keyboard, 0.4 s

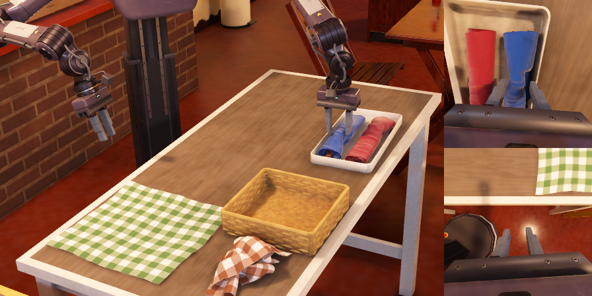R -360 804 1707, 30 94 -17, -42 -3 -91, 29. L 280 848 1759, 3 100 4, -89 1 45, 44. Base. Camera 905, -3 45 89, 100 6 0

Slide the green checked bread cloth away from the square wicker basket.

L> a5 r38 w3 k1 l2
